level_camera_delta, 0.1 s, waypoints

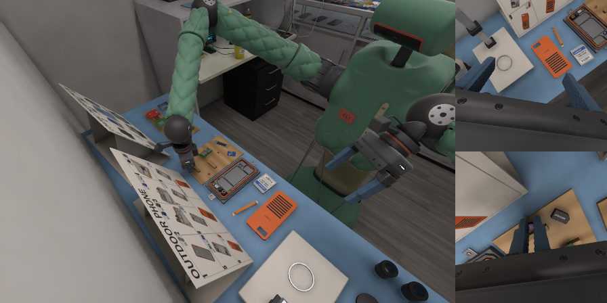R -174 642 477, 0 100 0, -34 0 94, 9. L 250 416 264, -65 73 -19, 6 30 95, 110. Base. Camera 1483, -3 75 66, 100 4 0

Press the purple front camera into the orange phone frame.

R500499501500500500499 L500500500500500500500
